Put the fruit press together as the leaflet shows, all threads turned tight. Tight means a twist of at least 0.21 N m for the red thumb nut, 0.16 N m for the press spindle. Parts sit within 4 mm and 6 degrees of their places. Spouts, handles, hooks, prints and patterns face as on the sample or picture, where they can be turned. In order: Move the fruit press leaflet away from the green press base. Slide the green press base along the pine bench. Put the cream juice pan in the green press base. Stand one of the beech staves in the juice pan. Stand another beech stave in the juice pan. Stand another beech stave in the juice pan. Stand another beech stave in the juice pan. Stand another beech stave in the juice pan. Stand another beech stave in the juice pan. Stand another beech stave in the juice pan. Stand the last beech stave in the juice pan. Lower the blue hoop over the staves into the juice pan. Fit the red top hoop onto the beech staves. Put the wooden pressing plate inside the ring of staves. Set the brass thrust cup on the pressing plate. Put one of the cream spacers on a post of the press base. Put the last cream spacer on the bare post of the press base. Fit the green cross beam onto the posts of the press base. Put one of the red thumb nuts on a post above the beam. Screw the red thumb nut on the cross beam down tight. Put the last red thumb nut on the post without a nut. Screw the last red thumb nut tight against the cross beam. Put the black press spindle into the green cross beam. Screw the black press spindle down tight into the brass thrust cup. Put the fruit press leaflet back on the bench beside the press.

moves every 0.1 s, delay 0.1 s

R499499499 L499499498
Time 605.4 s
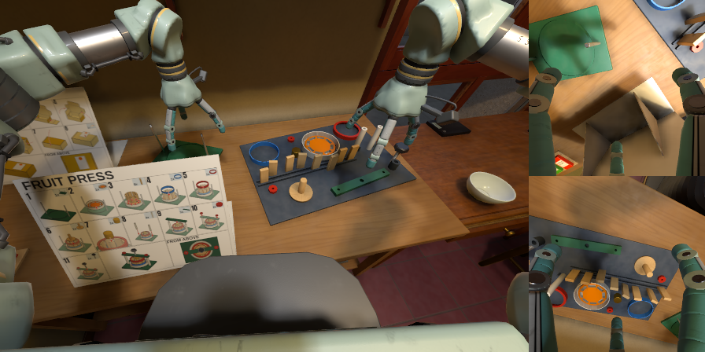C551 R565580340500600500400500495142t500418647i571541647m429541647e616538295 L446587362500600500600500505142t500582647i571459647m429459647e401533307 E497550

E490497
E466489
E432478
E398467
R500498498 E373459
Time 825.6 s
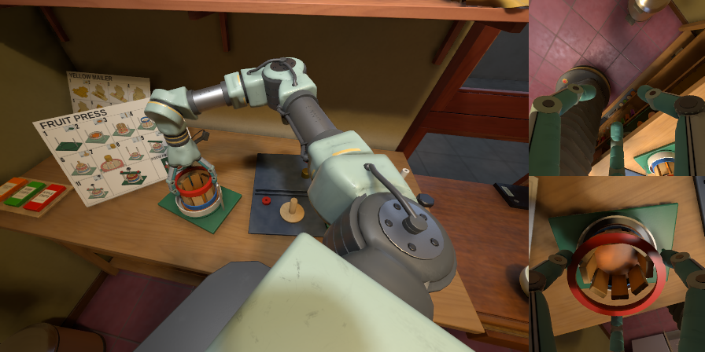C547 R440617354500600500545500411117t500433647i558533647m443532647e509545359 L364593244500600500414500551060t500538647i533481647m467481646e368547175 E451546

R501500499
R501502499501501500500
R502504499
R502505499501500501500
R501505499501500501500
R501505499
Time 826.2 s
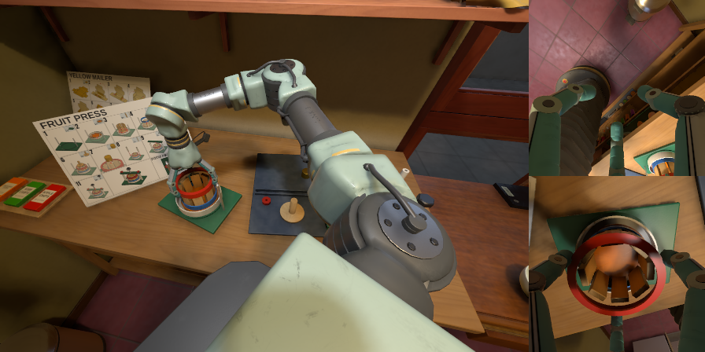C547 R440619354500600501545501411117t500433647i558533647m443532647e509546359 L364593244500600500414500551060t500538647i533481647m467481646e368547175 E451546

R501505499
R501506499
R501506499
R501505500
R501504500
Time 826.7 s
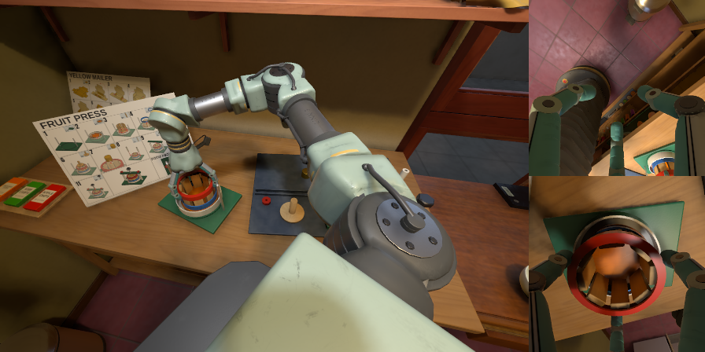C547 R440622354500600501545501411117t500433647i558533647m443532647e509547359 L364593244500600500414500551060t500538647i533481647m467481646e368547175 E451546

hold
hold
Ri476485500
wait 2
Rt500509501i488493501m512494501
Rt500501500i500501500m500500501
Rt500499500i501501500m499501500
R501498499t500497500i502501500m498501500
R501494499t500496500i503501500m497501500
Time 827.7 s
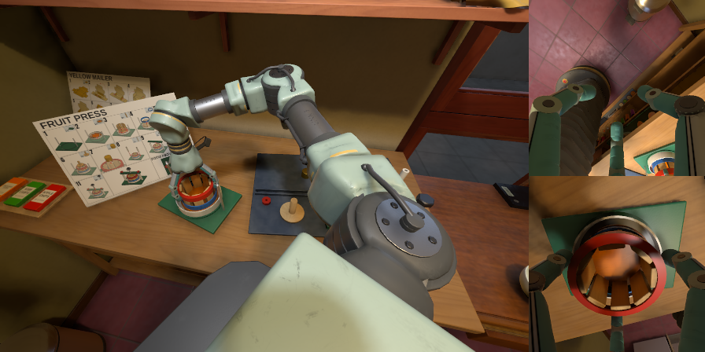C547 R440623354500600501545501411121t500431647i560534647m442534647e509548359 L364593244500600500414500551060t500538647i533481647m467481646e368547175 E451546

R501490499t500493500i506503500m494503500
R501486499t500495500i504503500
R501485499
hold
R501494500t500501499
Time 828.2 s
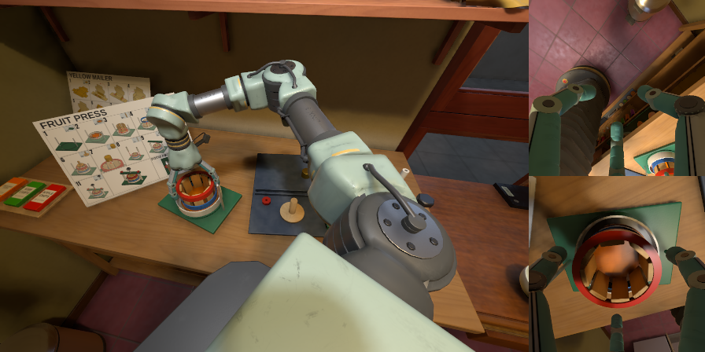C547 R440619354500600501545501411134t500424647i565537647m435537647e510546359 L364593244500600500414500551060t500538647i533481647m467481646e368547175 E451546

hold
R501498500m500501500
hold
R502498499t500504500i496498500m503499500
R503493499t500512500i489494500m510494499
R505488499500499500500t500512500m509494500
R511478498499498500500t500509500i490494500m509494500
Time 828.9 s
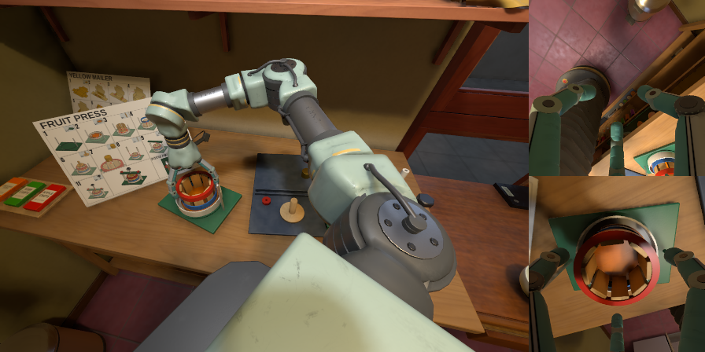C547 R440618354500600501545501411125t500430646i561535647m439536647e510545359 L364593244500600500414500551060t500538647i533481647m467481646e368547175 E451546

R519473496499497500500t500505500i490494500m510494500
R532472493499496500500t500504500i489494500m510494500
R544476491499494500500t500505500i490494500m510495500
R556481488498492499500t500507500i490494500m510494500
R563485487497491499500t500508500i490494500m510494500
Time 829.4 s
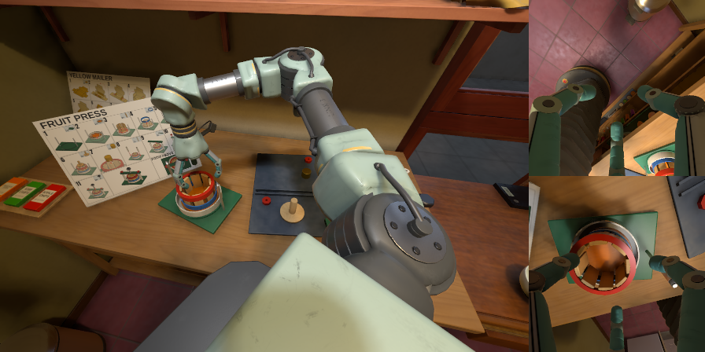C547 R449608352500600500549500413093t500441646i545526647m454527647e520540360 L364593244500600500414500551060t500538647i533481647m467481646e369547175 E451546

R567488486497490499500t500509500i490494500m510494500
R568489485497490500500t500509500i496498500m504498500
R569491485497489500500t500511500i496498500m505498500
R569492486497489500500t500511500m503498500
R570495487498490499500t500503500i493496499m507496499
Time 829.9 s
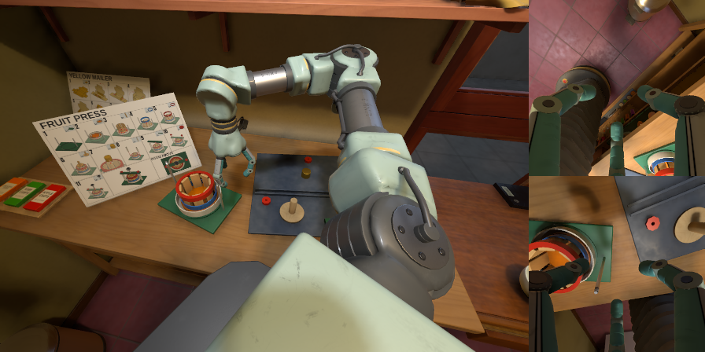C547 R476603347500600497561497421068t500455646i534520647m465521647e546540358 L364593244500600500414500551060t500538647i533481647m467481646e368547175 E451546

R569497488498490499500t500502500i499499500m502499500
R569503490498490499500t500504500i495497499m505497499
R567508492497490500500t500511498i489494497m511493497
R561515494497491500500t500501500i499500500m501499500
R551520495498493500500t500499501i505503501m496503501
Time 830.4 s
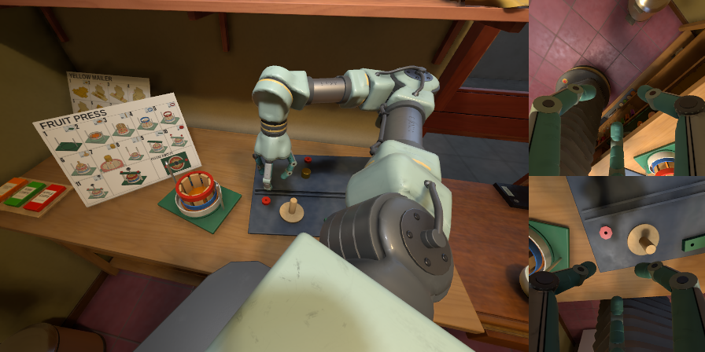C547 R505603342501600493572495431051t500464646i528516646m472516646e575548349 L364593244500600500414500551060t500538647i533481647m467481646e368547175 E451546

R537527496499495499500t500496501
R523532496499496499500
R511529497m498501500
R504523498500499500500
R502512499
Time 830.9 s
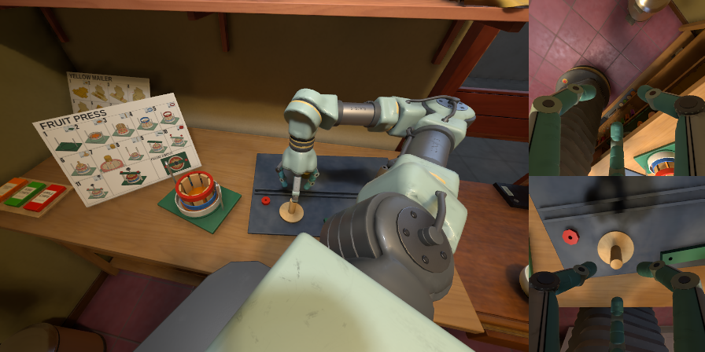C547 R520615341501600491577493437058t500463647i532519647m469519647e589558338 L364593244500600500414500551060t500538647i533481647m467481646e368547175 E451546

R501505499
hold
hold
hold
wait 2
R500498499
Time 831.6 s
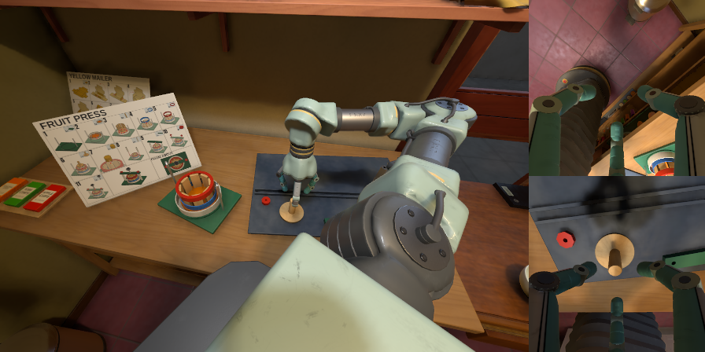C547 R521618341501600491577493437058t500463647i532519647m468519647e590558338 L364593244500600500414500551060t500538647i533481647m467481646e368547175 E451546

R499498499
hold
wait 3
R501503498t500508500i493496500m507496500
R501509498t500512500i490494500m510494500
R500516498t500512500i490494500m510494500
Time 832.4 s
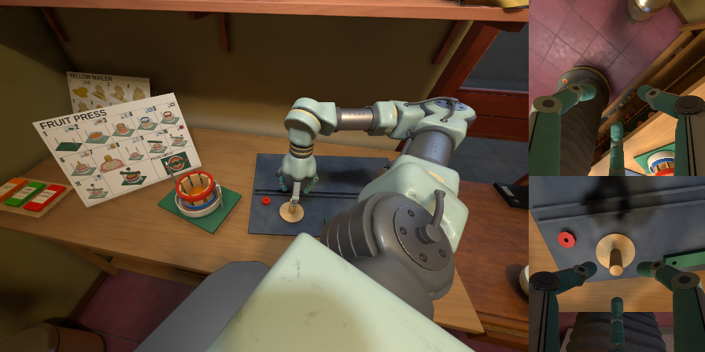C547 R520618341501600491577494437056t500464647i531518647m469518647e590558338 L364593244500600500414500551060t500538647i533481647m467481646e368547175 E451546

R500521498t500512500i490494500m510494500
R500520498t500512500i490494500m511494500
R501517499t500504500i497498500m503498500
R501509499t500507497i491494496m509494496
Rt500515493i481489489m519489489
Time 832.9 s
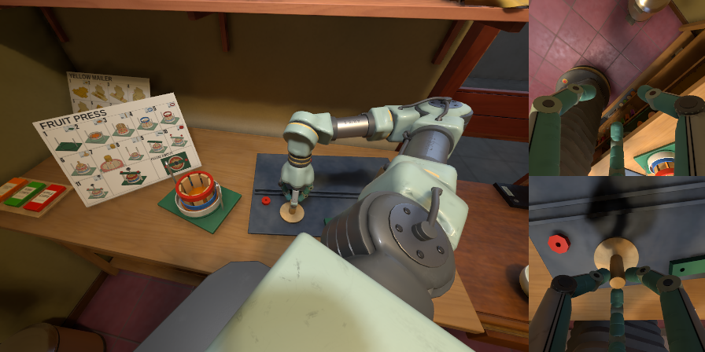C547 R520626340501600491577493437022t500482647i517510647m483510647e589558339 L364593244500600500414500551060t500538647i533481647m467481646e368547175 E451546

R500500499t500522488i472484481m528484481
Rt500522488m527485481
hold
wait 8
R501491499
R500483499
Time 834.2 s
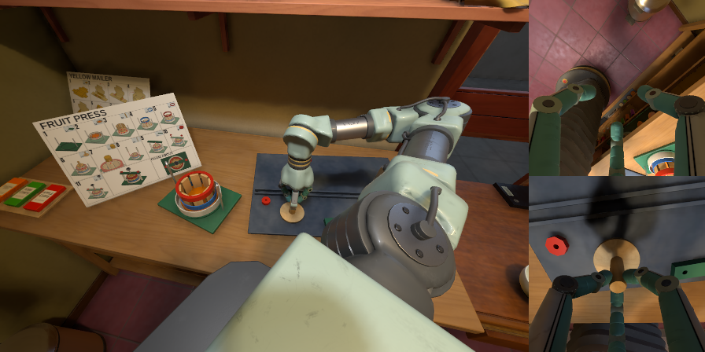C547 R520628340501600491577494437016t500485645i515508645m486508645e589558339 L364593244500600500414500551060t500538647i533481647m467481646e368547175 E451546

R494468500
R484458502500501500500
R466452506500502500500
R450451510500503500500e450468535
R439451513500503500500e438459537
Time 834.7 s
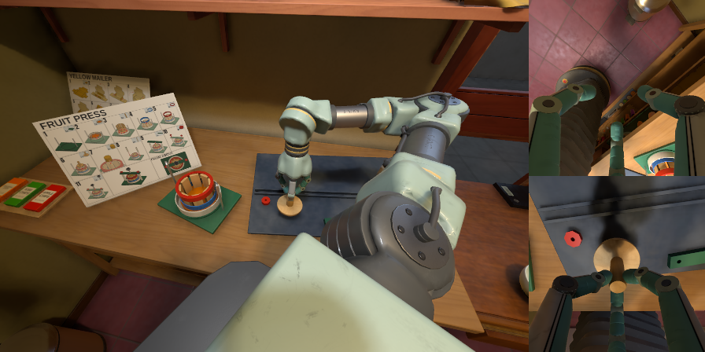C547 R516615341501600491577494436016t500485645i515508645m486508645e585555342 L364593244500600500414500551060t500538647i533481647m467481646e367547175 E451546

R436451514500504500500e435456532
R436453514500504500500e434460526
R436453513500504500500e433463520
R433456512500503500500
R431463512500504500500
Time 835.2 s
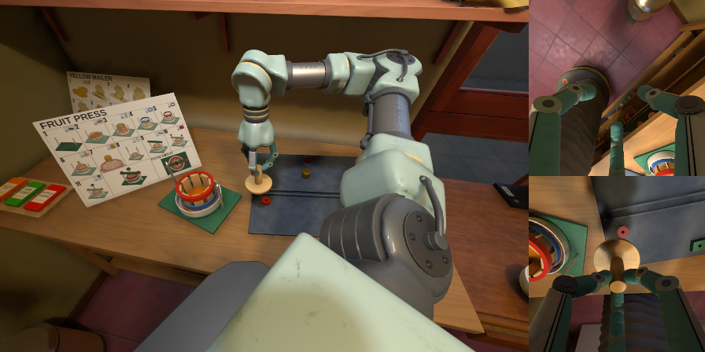C547 R490596348501600491573493432016t500485645i515508645m486508645e560539355 L364593244500600500414500551060t500538647i533481647m467481646e368547175 E451546

R432472510
R436482508500504501500
R443492505501503501500
R448501504501503501500
R450513504501503501500
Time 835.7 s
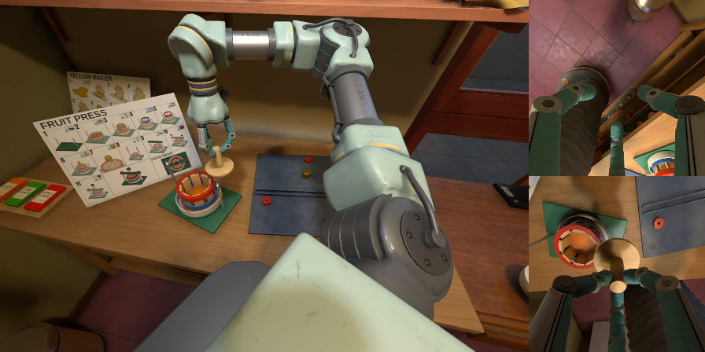C547 R462585352501600491570493429016t500485645i515508645m486508645e532529358 L364593244500600500414500551060t500538647i533481647m467481646e368547175 E451546

R451526505500503501500
R458537505
R469543505500502500500
R482539503
R493530501
